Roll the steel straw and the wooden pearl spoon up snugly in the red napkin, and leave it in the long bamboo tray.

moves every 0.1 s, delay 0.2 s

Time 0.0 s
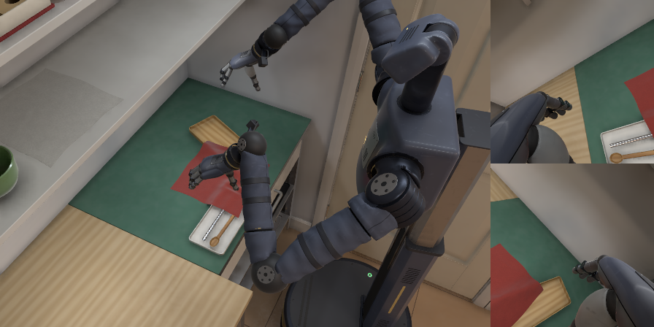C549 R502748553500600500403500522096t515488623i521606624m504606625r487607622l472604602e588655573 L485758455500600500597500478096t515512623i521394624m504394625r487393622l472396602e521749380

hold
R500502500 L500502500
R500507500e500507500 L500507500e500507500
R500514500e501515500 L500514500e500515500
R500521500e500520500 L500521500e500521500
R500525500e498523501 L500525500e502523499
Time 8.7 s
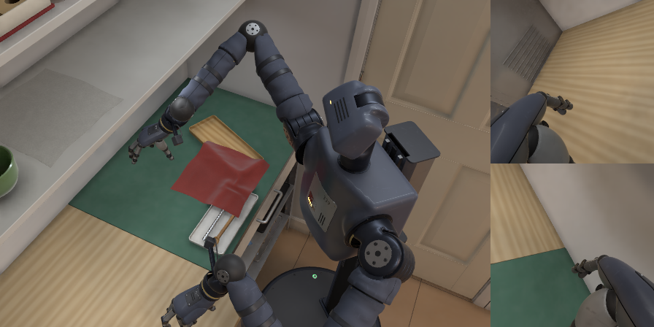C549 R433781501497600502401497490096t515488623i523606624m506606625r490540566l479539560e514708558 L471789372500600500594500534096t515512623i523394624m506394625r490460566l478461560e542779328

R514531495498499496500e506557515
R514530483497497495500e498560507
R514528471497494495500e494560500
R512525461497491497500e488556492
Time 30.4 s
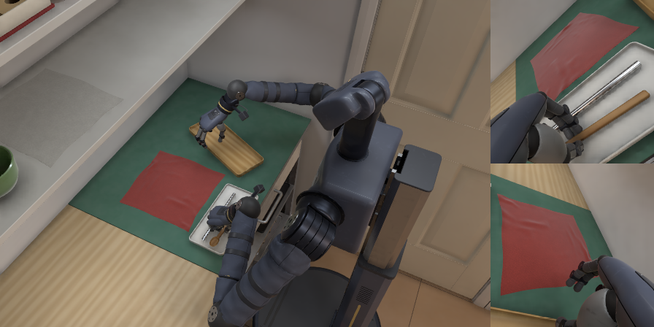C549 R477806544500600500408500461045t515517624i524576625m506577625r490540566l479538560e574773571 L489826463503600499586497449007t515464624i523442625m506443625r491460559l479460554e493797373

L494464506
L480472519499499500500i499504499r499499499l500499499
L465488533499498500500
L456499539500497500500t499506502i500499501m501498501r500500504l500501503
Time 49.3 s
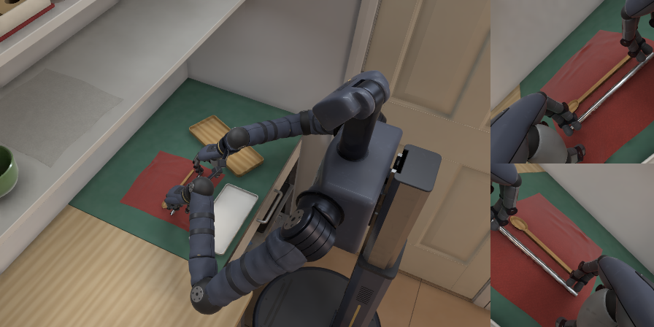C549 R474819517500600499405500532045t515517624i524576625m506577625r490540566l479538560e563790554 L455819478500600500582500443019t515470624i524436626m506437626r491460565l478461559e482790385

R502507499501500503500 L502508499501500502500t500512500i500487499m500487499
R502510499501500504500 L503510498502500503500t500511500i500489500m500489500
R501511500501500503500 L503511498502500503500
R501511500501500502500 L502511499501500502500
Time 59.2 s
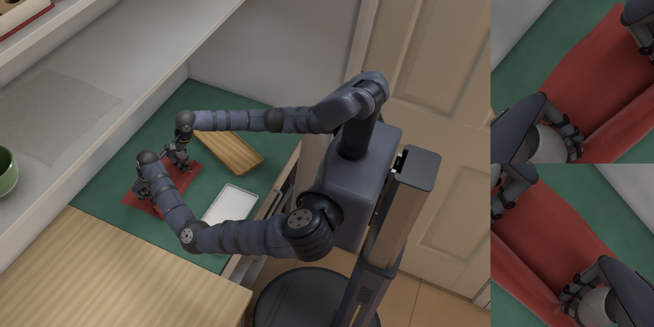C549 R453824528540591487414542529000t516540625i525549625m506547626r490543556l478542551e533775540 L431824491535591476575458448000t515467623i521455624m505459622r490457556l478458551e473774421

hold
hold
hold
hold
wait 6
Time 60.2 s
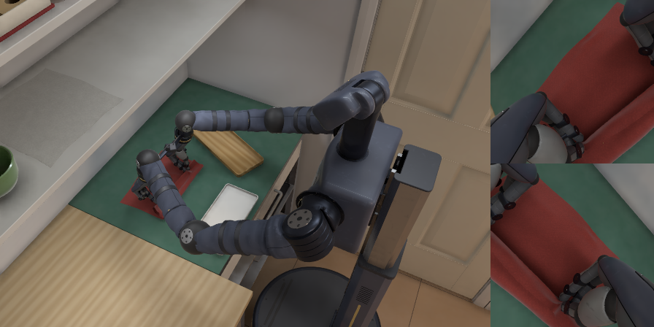C549 R453824528540591487414542529000t516540625i525549625m506547626r490543556l478542551e533775541 L431824491535591476575458448000t515467623i521455624m505459622r490457556l478458551e473774420

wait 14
Rt501519492i497494497m500493495r500499501l500500501 Lt502485495i500506497m500500499r500500501l500500501
Rt500500498i500508501m501510499r500500503 Lt501499499i504487503m501483503r500501504
Rt499480500i500521502m500523501r500497507l501498505 Lt500514501i503473502m501470503r500503505l501502504
Rt498474500i500523500m500526500r500498506l501498507 Lt499519502i502469502m501469503r500501505l501503507
Rt498475501i499517499m499522500l501498506 Li500477499m500479500
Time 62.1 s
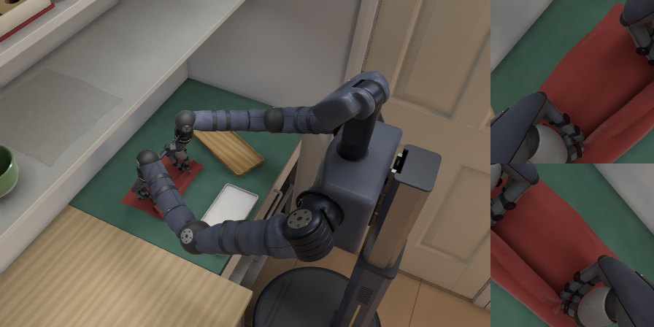C549 R453824528540591487414542529005t516537624i525558626m507557625r490542559l478541553e533775541 L431824491535591476575458448009t516468623i524445627m506444625r490459560l478459553e473774420

Rt499488500i499513499m500512499r500500502l500499504 Lt500508500i500486498m500488499r500500502
Rt500496500i499507500r500500502l500500502 Li500488499m500493500r500500502l500500502
R499500500r500500502 Li500489500m500495501r500500502
Rr500500502 Li500491500m500496501r500500502
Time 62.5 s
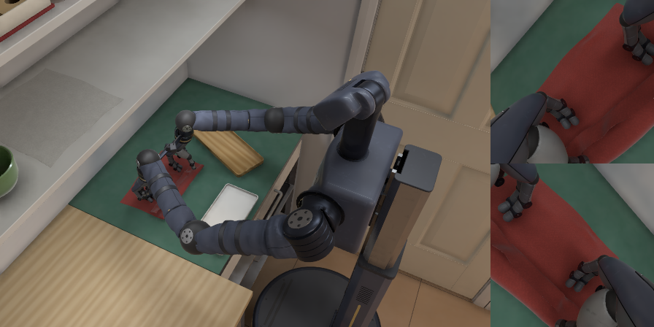C549 R453824528540591487414542529049t515514624i524578626m506579625r490541564l478539559e533775541 L431824491535591476575458448046t515485624i523425625m506423624r490459563l479461559e473774420

Li500491500m500496501r500500502
Li501491500
Lm500496501
Ri500501499 Li501492501
Li501492501
Ri500501500
Lm500496500
R497496501 L497498502i501491501
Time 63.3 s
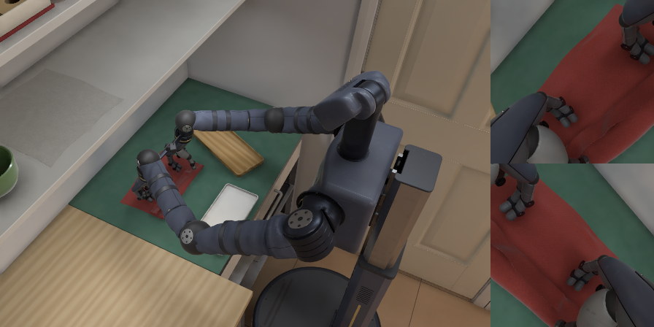C549 R453824528540591487414542529051t515514624i523580625m507579625r490541566l479539560e533775540 L431824491534591476575458448049t515485624i523422625m506421625r490459566l479461560e473774420

R494489503 L494491503
R488484507501500503500i500499500 L488485506502500503500m500500501
R482483510503500509500 L482481509505500508500i500504500m500503500
R475486514506500517500 L477485511510500514500i500507500
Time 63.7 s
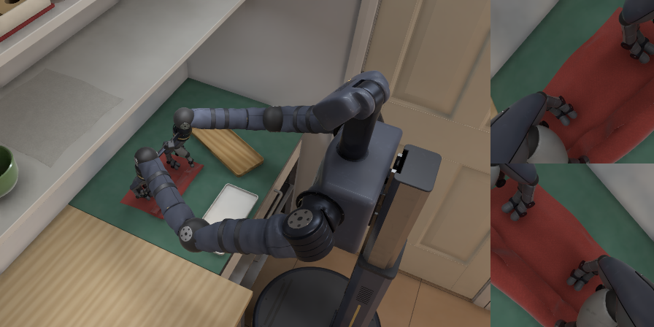C549 R450820530538591487413540529051t515514624i523580625m507579625r490541566l479539560e532773540 L428820492533592477575460448055t515485624i524413626m506417626r490459566l479461560e472772422

R470494517508500523500 L472492512514500520500
R472500517508500522500 L474498511514500519500i500504500
R478501513506500518500e508506506 L480500508511500515500e500507487
R486501508503500512500 L488499505507500510500
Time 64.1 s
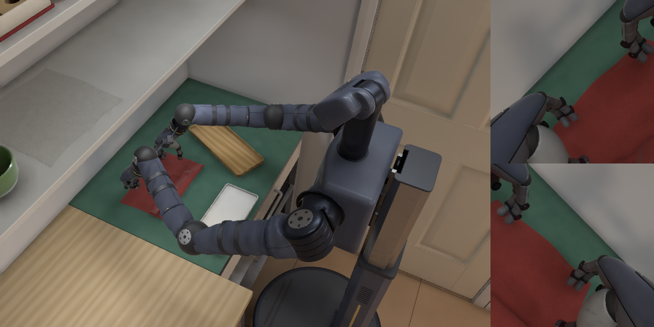C549 R437816537510599497406511532050t515514624i523579625m507579625r490541566l479539560e534774542 L416816498509599494582489443051t515486624i524420626m506420625r490459566l479461560e472774418

L496500502
hold
hold
R500501500 L500501500
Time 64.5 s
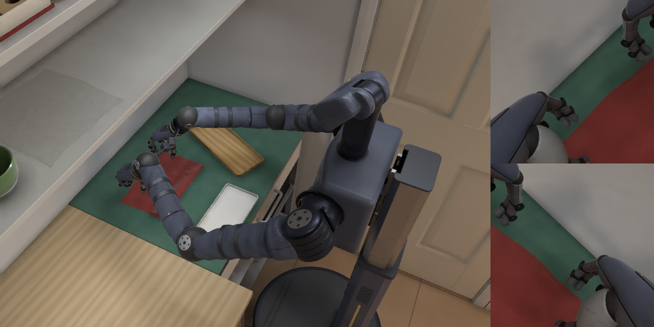C549 R433817539500600500405500532050t515514624i523579625m507579625r490541566l479539560e535775543 L413816499500600500582500443050t515486624i524421626m506420625r490459566l479461560e472775415

R499508500500501499500 L500507500500500499500
R499516500500501498500 L500515500499500499500
R499520500500500498500 L500520500499500498500
R499520500500500498500 L500520500499500498500
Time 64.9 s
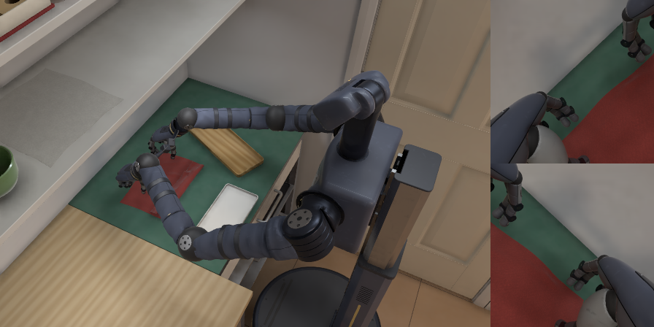C549 R432820539501600499405502533050t515514624i523579625m507579625r490541566l479539560e534775542 L413819499501600499582499443050t515486624i524421626m506420625r490459566l479461560e473776416

R500517500 L500516500499500499500
R501512500 L500512499
R500506500 L500506500
Ri500501500 L501504500
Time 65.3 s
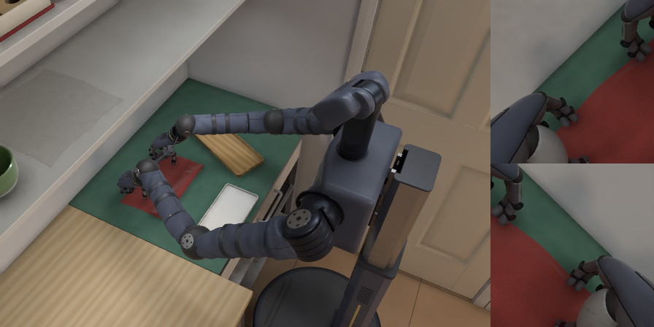C549 R432827539503600500405503532050t515514624i523579625m506579625r490541566l479539560e534777540 L412826499503600498582497443050t515486624i524421626m506421625r490459566l479461560e474777418

R500505500499500499500
Li500500499
Ri501501500m500501501
Rt500504500i501496500m500497501 Lt500496500i500505500m500504500
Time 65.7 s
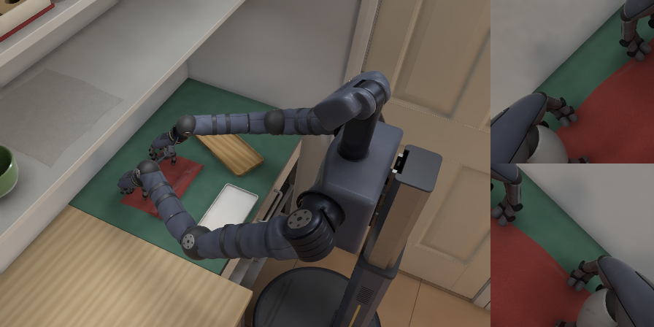C549 R432827539502600499405502532050t515514624i523578625m506579625r490541566l479539560e534777540 L413826499502600499582497443050t515485624i524421625m506421625r490459566l479461560e474777418

R502504499t500505500m500496500 Lt500495500
Rt500505500i500495500m500495500 L501503499m500504500
R503503499t500505500i500495500m500499500 Lt500496500i500505500m500505500
Rt500504500 L503504498t500497500i500506500m500505500
R503503499t500504500i500496500 L503504498t500497500i500501500m500505500
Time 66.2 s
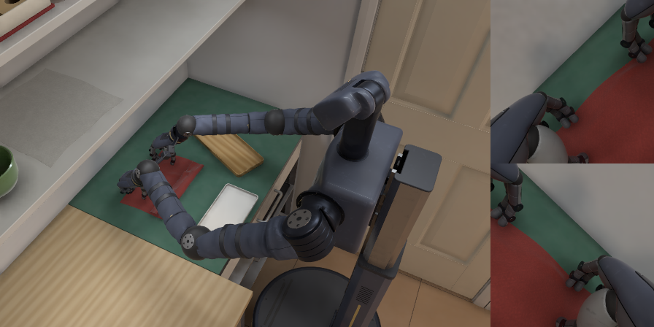C549 R432827539502600499405502532043t515519624i524575625m506578625r490541566l479539560e534777540 L412826499502600499582498443043t515481624i524422626m506424625r490459566l479461560e474777418

Rt500504500i500496500m500499500 L503503498t500497500m500505500
R503503500t500504500i500496500m500499500 Lt500497500m500505500
Rt500504500i500496500m500499500 L502503498t499497500i500501499m500505500
R503503499t500504500i500496500m500499500 L503503498t499497500m500505500
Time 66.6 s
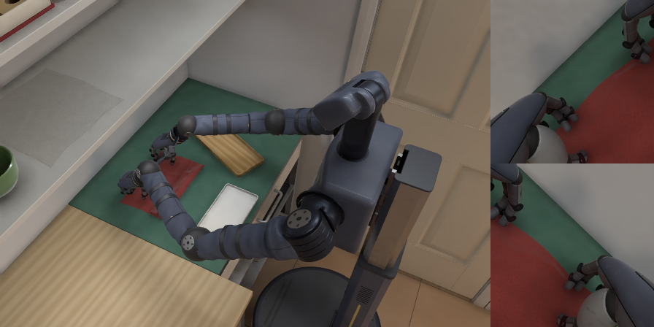C549 R433827539502600499405502532036t515523624i524569625m506579625r490541566l479539560e535777540 L413826499502600499582498443037t516477624i524420626m506430625r490459566l479461560e474778417

R503503499t500504500i500496500m500499500 Lt500497500i499500500m500505500
R503503499t500504500i500495500m500499500 L502503499t500497500m500505500
Rt500504500i500495500m500499500 L502503498t500497500i500501500m500505500
R503502500t500504500i500495500m500499500 L502503498t500497500i501500500m500505500
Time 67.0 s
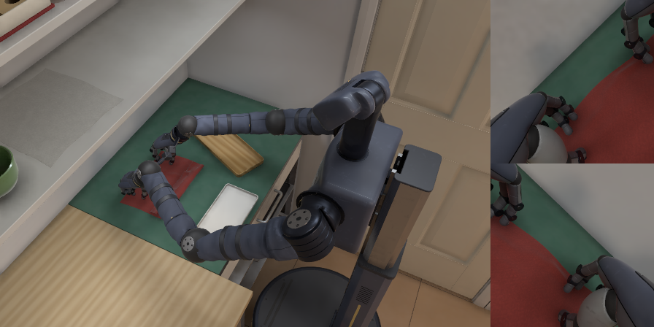C549 R433827538502600499405502532030t515528625i524564625m506582625r490541566l479539560e535778541 L414826499502600499582497443032t515474624i524418625m506437625r490459566l479461560e474778416

Rt500504500i500495500m500499500 L502503498t500497500m500505500
R503502499t500504500i500495500m500499500 Lt500497500i500501500m500505500
Rt499504500i500495500m500499500 L502503498t500497500i500501500m500505500
Rt499504500i499495500m500499500 Lt500497500i500501500m500505500
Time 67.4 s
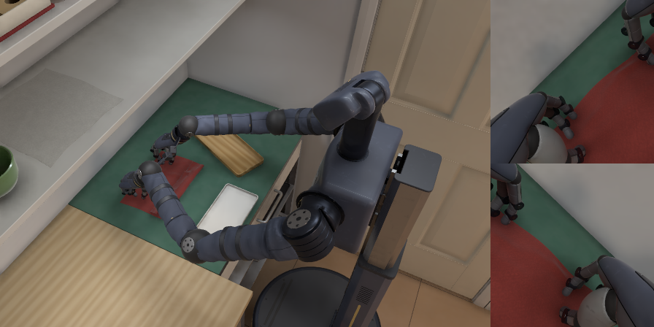C549 R434827538502600499405503532023t516533625i524558625m506583625r490541566l479539560e536778541 L414826498502600499582497443026t515470624i524416625m506443625r490459566l479461560e474778416

R502502500t500504500i499495500m500500501 L502503498t500497500i500501500m500505500
Rt500504500i500495500 Lt500497500i500501500m500505500
Rt500504500i500494499m500499500 Lt500497500i500501500m500505500
R501503500t500504500m500499500 Lt500497500
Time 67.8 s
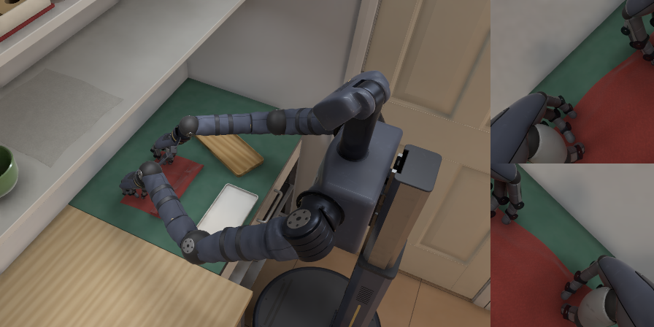C549 R434827538502600499405503532016t515538625i524552626m506585625r490541566l479539560e536778541 L415826498502600499582497443021t515467624i524414625m506449625r490459566l479461560e474779415

Rt500505500 Lt500497500
Rt500507499m500499500 Lt500497500
Lt500497500
Lt499497500
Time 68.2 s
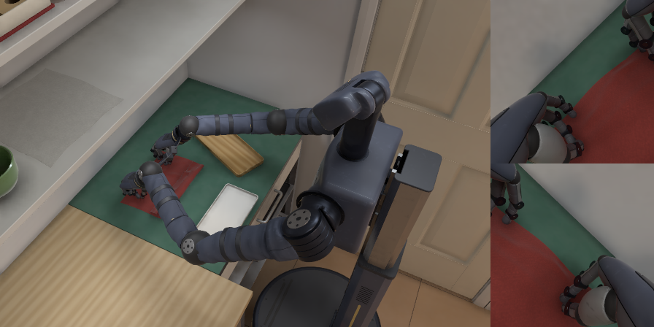C549 R434827538502600499405502532011t515541625i524549625m506585625r490541566l479539560e536778541 L415826498502600499582497443016t516463624i524413625m506453626r490459566l479461560e474779415

Rt501508498i498495499m500497500 Lt499496500
R501503500t503521490i496488495m500489498r500500498l500500498
Rt506533481i493482491m499482496r500500497l501500497 Lt500495500
Rt507534478i492481490m499481496r500500497 Lt500494499
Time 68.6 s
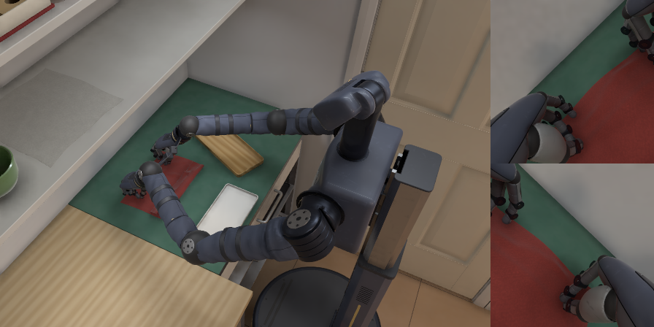C549 R434827538502600499405503532004t513547624i525548625m507583625r490541565l478539559e536778541 L415826498502600499582497443013t515461625i524413625m506452626r490459566l479461560e474779415

Rt507525484m499487497r500500497l501501497 Lt500493499
Rt502484509i501505502m501500503r500500503l500500502
Rm501500503
Rt503486507m501499502l500499503
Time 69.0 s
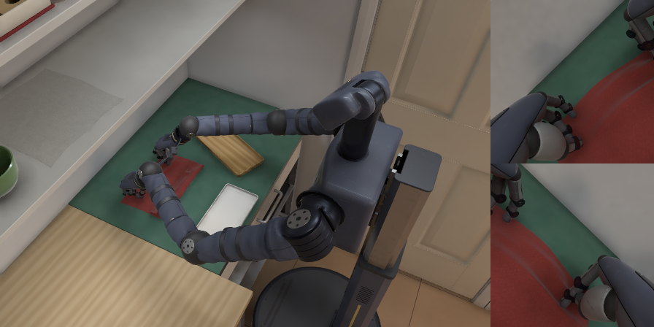C549 R435828538503600499405503532000t512561617i523543623m506569623r490540562l479540556e536779541 L415826498502600498582497443011t516458625i524413625m506452626r490459566l479461560e474779415

Rm500497501 Lt501484493i499510500m499509495r500500499l500500499
R500502500t503495502m500497501 Lt503470484i499517499m498516490r500500497l501500497
Rm500496501 Lt504463477i498523498m497520487
Rm500496500 Lt502473482m497515490r500500497l501499497
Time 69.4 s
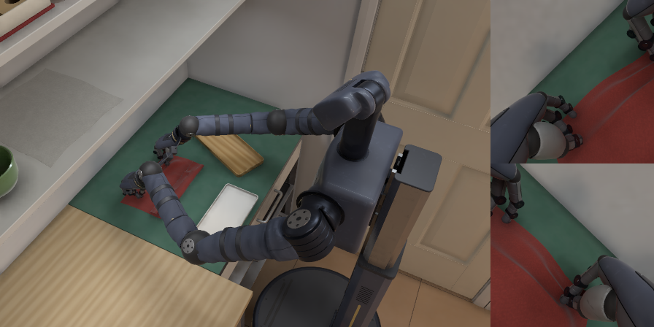C549 R435827538503600499405503532000t512550623i523547624m506567625r490540566l479539559e536778541 L415826498502600499582497443000t519447621i524418625m506457623r490459565l479461559e474779415

Rm500495500 Lt495523511i501495501m502489507r499500500l500500499
Ri500502501m500495500 Lt495523513i501503501r500500503l500500503
Rt503494501m500495500 Lm502487508
Rm500495500 Li500505500
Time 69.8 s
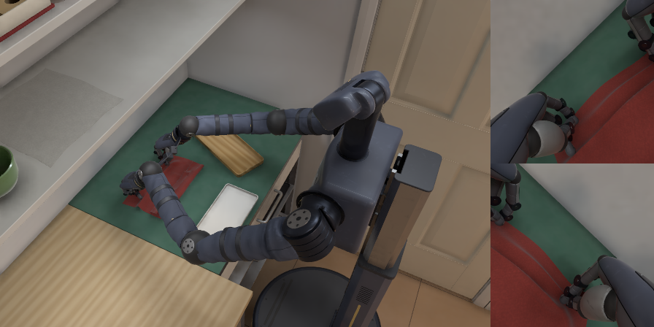C549 R435827538503600499405503532000t512550623i524547625m506564625r490540566l479539559e536778541 L415826498502600499582497443000t519443620i523425625m505461622r490460563l479461557e474779415

Rm500494500 Li500506499
R501502500t503485501i501512501m500497499 L501503500t497515501i500516499m501483502
R501501500t503478501i501519501m500507499 L501501499t497524501i500509500m501471504
R501498500t503475502i502521501m500515499 L501498499t498523501i499502500m502472502
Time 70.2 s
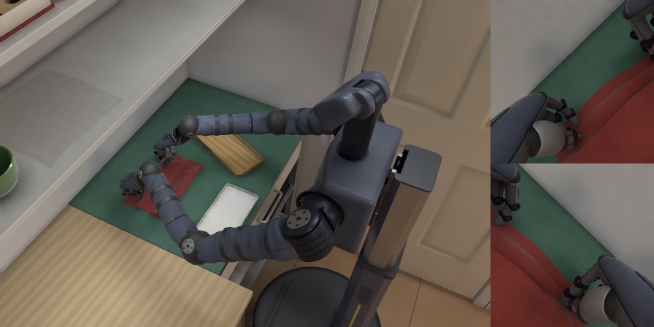C549 R434827538503600499405503532000t512545623i523548625m507560626r490540566l479539559e536778541 L414826498502600499582497443000t518451624i524429626m506455623r490459566l479461560e474779415

R501494500i500520500m499516500 L501496499t498520500i499495499m500483500
R500492500t500492500i499513500m500508500 L500493500i500493500m499492499
R500492500i499506500m500501500 L499493500i500495500m499498500
R500492500i500501500m500498500 L499493501i500496500
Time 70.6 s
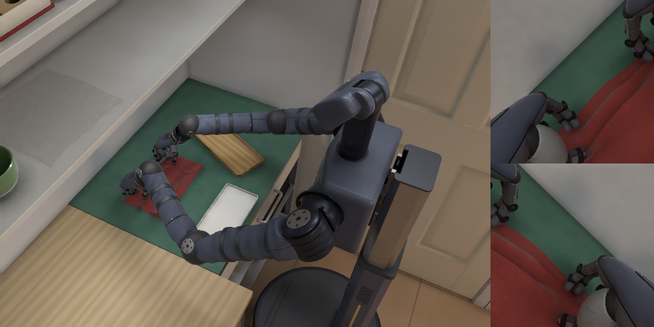C549 R435825538503600499405503532038t515521625i524573625m506576625r490540566l479539559e536778542 L415825498503600498582496443034t515477624i524430625m507427625r490459566l479461560e474778415

R500493500i500499500 L499494501500500501500t500501500
R499494500500500501500 L499495501
R499495500 L498495501
R499495500501500501500 L497495502501500501500
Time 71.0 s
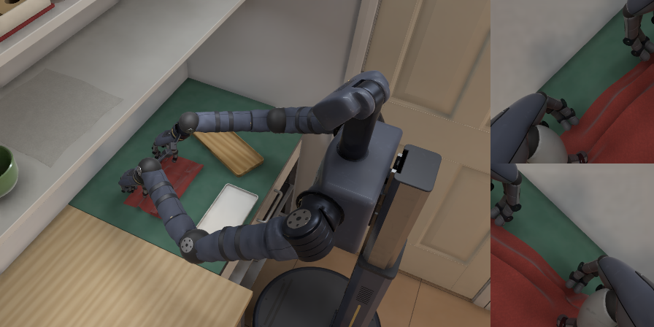C549 R435822538503600499405503532038t515520624i523574625m506574625r490540566l479539559e536777542 L414822498502600498582497443038t515480624i524427625m506427625r490459566l479461560e473777415

R499495500 L498496502
R499495499500500501500 L498497501
R499496499500500502500 L498497501
R500497500 L499498501501500501500
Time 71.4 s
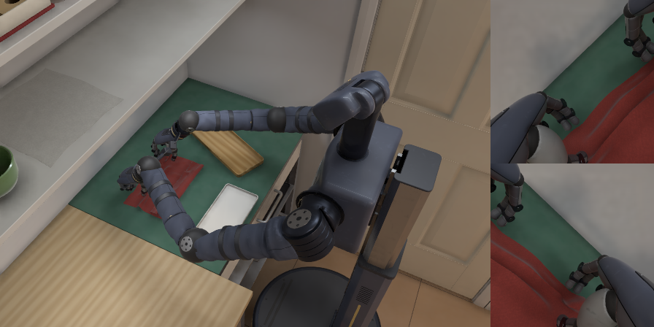C549 R434820538501600500405501532038t515520624i523574625m506574625r490540566l479539559e536777543 L413820499501600499582498443038t515480624i524427625m506427625r490459566l479461560e473776416

R500499500
L500500500500500500500
hold
L500500500
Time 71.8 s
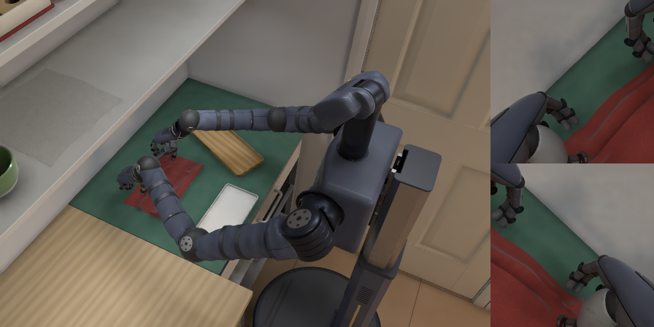C549 R434819538500600500405500533038t515520624i523574625m506574625r490540566l479539559e536777543 L413820499500600500582499443038t515480624i524427625m506427625r490459566l479461560e473776416

R499502500t500504500i500495500m500496500 L501502501t500495500i500504500m500505500
R497506498500500499500 L502505503
R496510497t500504500i500495500m500496500 L502508504t500495500i500505500m500505500
R496511498t500501500i500499500m500499500 L501509503i500501500m500502499
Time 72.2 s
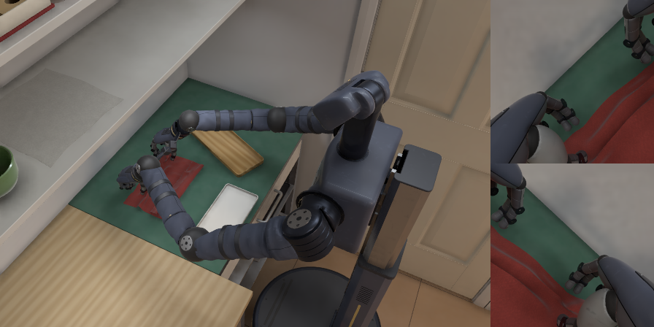C549 R433820537501600500405501532032t515523624i523570625m506571625r490540566l479539559e535777542 L413821500501600499582499443032t515476624i524429625m506430626r490459566l479461560e473777417

R497511498t501513497i500494498m500494498r500500499l500501499 L501509503t501488497i499506499m500506498r500500498l500500498
R498509499t500501500i500499500m500499500r500500501l500501500 L501508502t500498500i500501500m500502500r500501500l500501500
R500508500t501511498i499494499m500495499r500500499l500500499 L501508501t501491498i500505499m500505499r500500499l500500499
R500508500t499495501i500502501m500501501r500500501l500500501 L500507500t499506502i501499501m500497501r500500501l500500501
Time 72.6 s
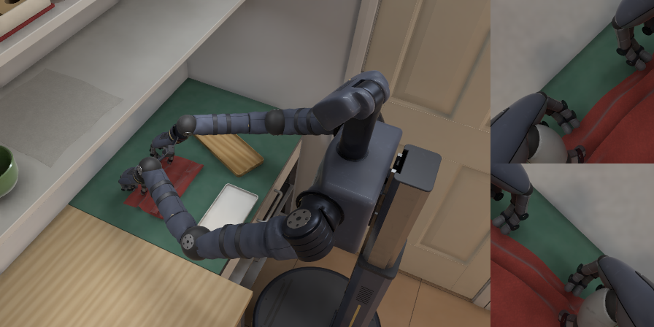C549 R432825537501600500405501532020t516531623i523565624m506566624r490540565l479539559e534778540 L413825501501600499582499443018t516468623i523434625m506435624r490460565l479461559e474778418

R500506499 L500505499
R500503499 L500503499
Ri501503501m500501501 Li500497500
Rt500499501i501503501 L500503500500500500500i500497500
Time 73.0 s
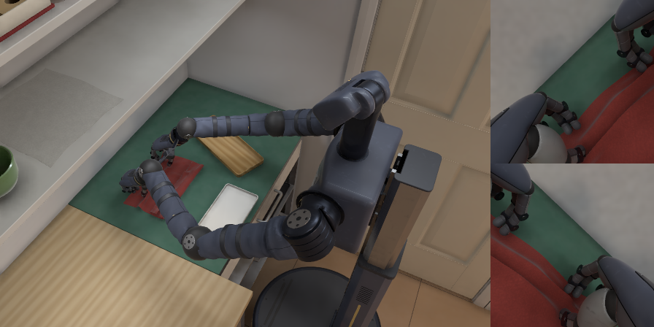C549 R432827537501600500405501533024t515527624i523565625m506567625r490540566l478539560e534778539 L413826501500600500582500443024t515473625i524435625m506433625r490460566l479461559e475778418

R500502500500499499500 Li500497500
R500502500i501504501
Lt501502499
R499502500t500505500i500496500m500495500 L499503500t501495500i500504500m500505500
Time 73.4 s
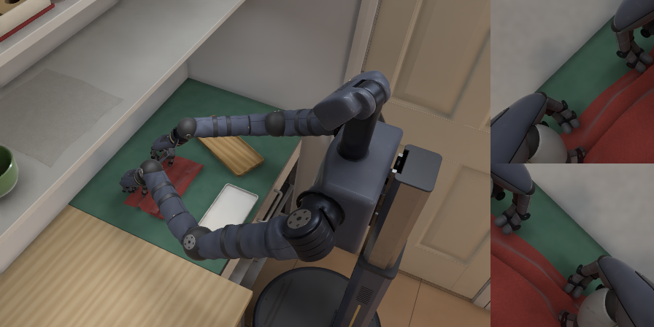C549 R432827537501600500405501532024t515527624i524566625m506567625r490540566l478539560e534778539 L414826501500600500582500443025t514473625i524432625m506433625r490460566l479461559e475778418

R498503501 L498503501
R497503501t500506500i500495500m500495500 L497503501t500496500
R497504501t500506500i500495500m500495500 L497504501t500494500i500504500m500505500
R496504502t500507499i500495500m500495500 L496504502t500493499i500504500m500505500
R496504502t501509499i500494500m500495500 L495504502i500504500m500505500
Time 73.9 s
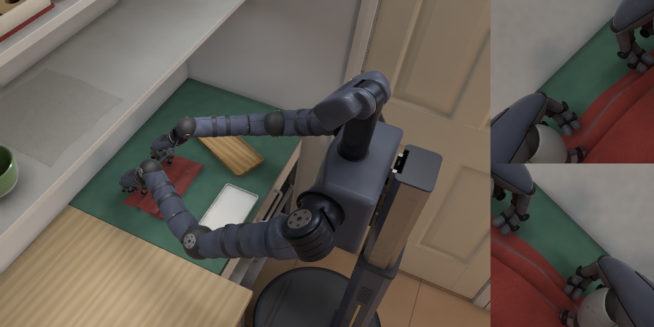C549 R431827537501600500405501532018t515529625i524562626m506562625r490540566l478539560e533777538 L413826502500600500582500443020t515472625i524436625m506438625r490460566l479461559e475778419

R495505503t501510499i500494500m500495500 L495504502t500490499i500504500m500505500
R495505503i500494500m500495500 L496504502i500504500m500505500
Rt501505499i500494500m500495500 L496504502t500492499i500504500m500505500
R497505502t501506498i500494499m500495500 Lt501491499i500505500m500505500
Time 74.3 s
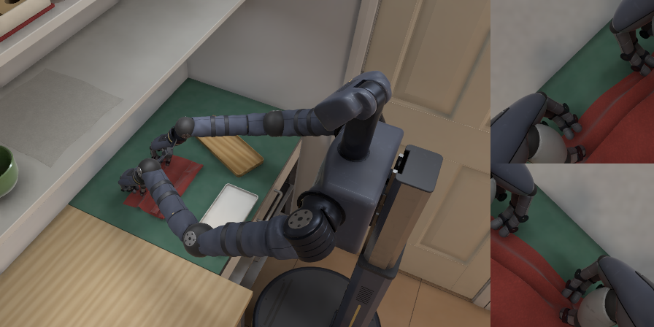C549 R430827537502600500405502532011t514530626i524555626m506556625r490540566l478539560e532776537 L412826502500600500582500443011t514469625i524441625m506444625r490460566l479461559e475777421

Ri500494498m500495500 Lt501491499i500505500m500505500
R498504502m500495500 Lt501490499i500505500m500505500
Rt502522494i498495498m500495496r500500499l500500499 L498505500t501489499i500505500m500504500
Rt504535486i496490495m499490492r500500497l500500497 Lt501489498i500505499
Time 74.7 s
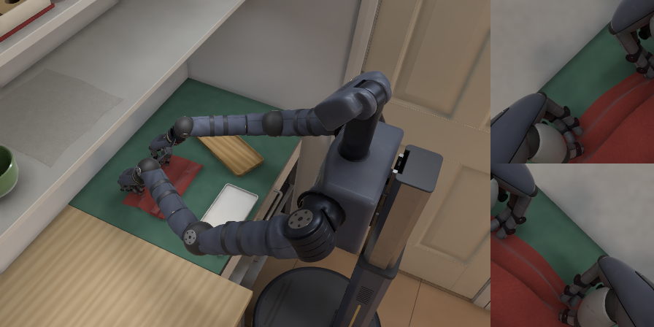C549 R430827537502600500405502532005t514529626i524547624m506550626r490540566l478539560e532776537 L412826503500600500582500443001t514465626i524447625m506450626r490460566l479461559e475777421

Rt506542478i494484492m498485489l501500497
Rm498486491r500500497 Lt502480493i498507498m499508496r500500499l500500499
Rr500500497l501501498 Lt503467485i496512495m498515491r500500497l501500497
Ri493482491m498485491r500500497l501500498 Lt505458475i494517491m497520486
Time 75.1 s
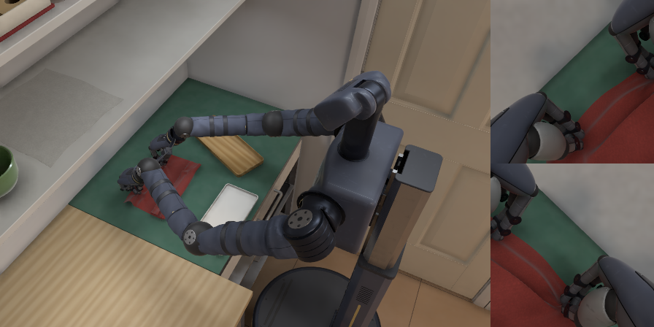C549 R429827537501600500405501532000t515539624i524548625m506547623r490540564l479539557e532776537 L412826503500600500582500443000t515460626i524452625m506452626r490460566l479461559e475777421

Rt505538479r500500497l500500498 Lr500500497l501499497
Ri493482490m498484490r500500497l500500498 Lt505462477m498516488r500500497l501500497
Rt505539478l500500498 Lt505462478i493517491l500500498
Rr500501497l500501498 Lr500500497l500500498
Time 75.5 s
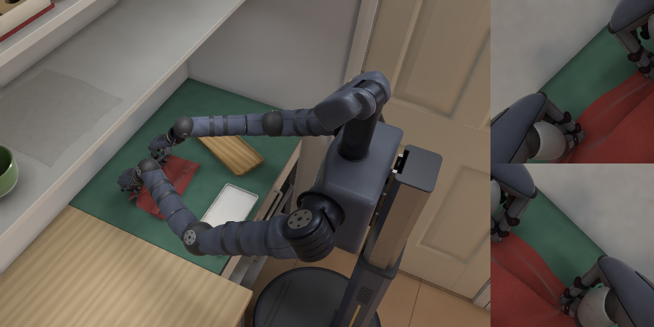C549 R429827537501600500405501532000t516539624i524546624m506546624r490540560l479540555e532776537 L411827503500600500582500443000t515454624i524452625m506456624r490460562l479461556e475777421

Rl500501498 Lm498516489l500500498
Li493517491r499499497l500499498
Rr499501499l500501499 Ll500499498
Rl500501499
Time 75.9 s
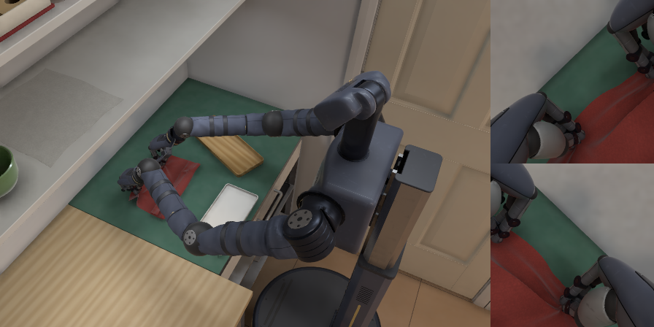C549 R429827537501600500405501532000t515540624i523545624m506546624r490541557l479541552e532776537 L412827503500600500582500443000t515453624i525453625m506456624r491460559l479461553e475777421

Rr499501499 Lr500499499l500499499
Rr500501499
Lr500499499l500499499
R501502503 L499500500r500499499
R502498502500501500500r500501500 L500496499
R503494501 L501493499r500499499
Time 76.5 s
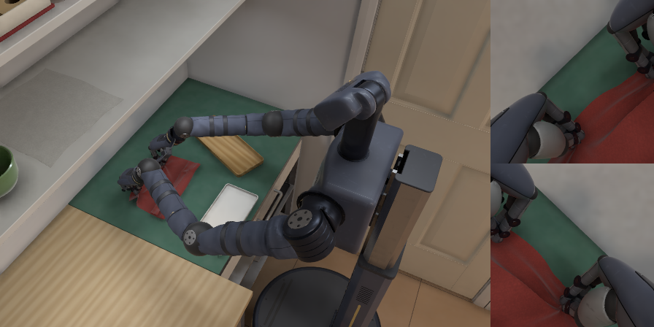C549 R429827537501600500405501532000t515540624i523545624m506546624r490542556l478542551e532776537 L412827503500600500582500443000t515453624i524452625m506456624r490458556l478459551e475777421

R504491500 L503491498
R503490500501500501500 L503489498
R503491499 L503491498
R502494499 L501494499
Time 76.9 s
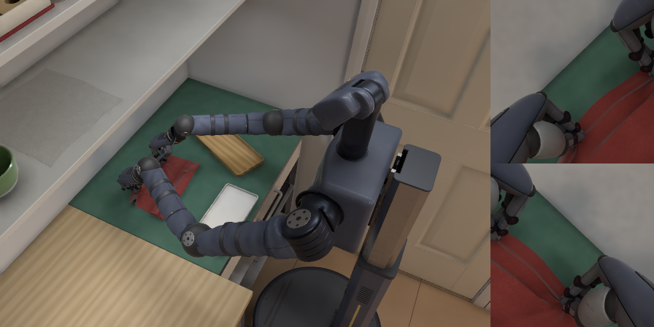C549 R431824537501600500405501533000t515541624i523545624m506547624r490543556l478542551e533777539 L412823502500600500582500443000t515453624i524452625m506455624r490457556l478458551e474777419

L500498500
hold
hold
hold
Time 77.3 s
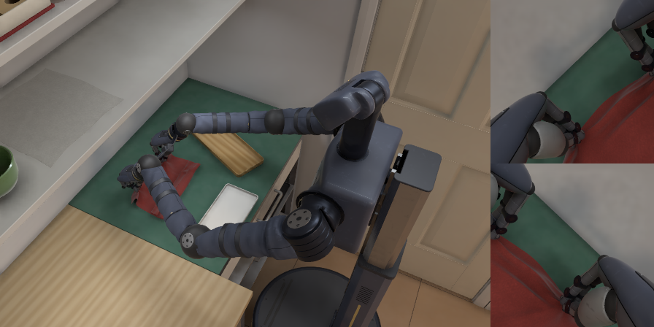C549 R431822537500600500405500532000t515541624i523545624m506547624r490543556l478542551e534777540 L413821502500600500582500443000t515453624i524452625m506455624r490457556l478458551e474776419

hold
hold
hold
hold
R500500500
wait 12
R506493497 L506492497
R512485494 L512484494
R518480491 L517478491500500501500
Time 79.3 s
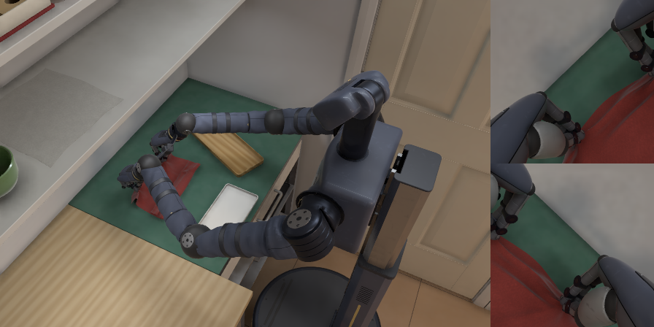C549 R432821537500600500405500532000t515541624i523545624m506547624r490543556l478542551e535777541 L413820501500600500582500443000t515453624i524452625m506455624r490457556l478458551e474777417

R522479489500500501500 L522477488501500501500
R527482487501500503500 L528481485502500502500
R532488484502500504500 L532488483503500504500
R534493482502500506500 L535493482503500505500
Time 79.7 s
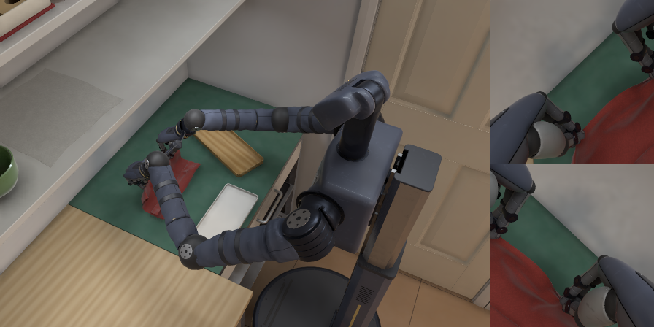C549 R441812532497600501405497532000t515541624i523545624m506547624r490543556l478542551e542780546 L423811496498600501582503443000t515453624i524452625m506455624r490457556l478458551e473779408

R535498482502500507500e529515512 L536498482504500505500e508513468
R534506483503500508500e531516510 L535505482505500507500
R532512484503500509500e532518505 L532512483506500508500
R527516486502500508500e530518501 L528517486505500507500
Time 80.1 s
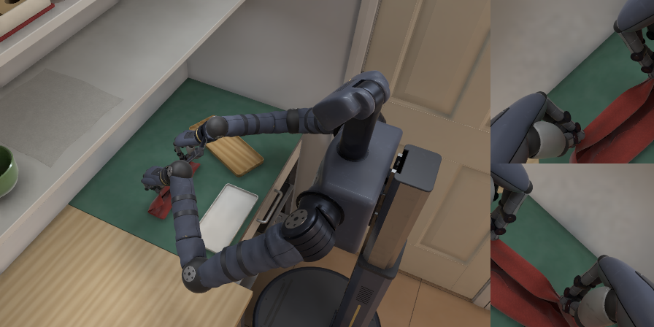C549 R456811525486599505406485532000t515541624i523545624m506547624r490543556l478542551e555787552 L438810489488599508581515444000t515453624i524452625m506455624r490457556l478458551e477786394

R522518489502500507500e526515499 L522519488504500506500
R518520491503500507500e524514498 L518521490504500506500
R515520492502500506500 L516521492504500505500
R514517493502500505500 L514519493503500505500
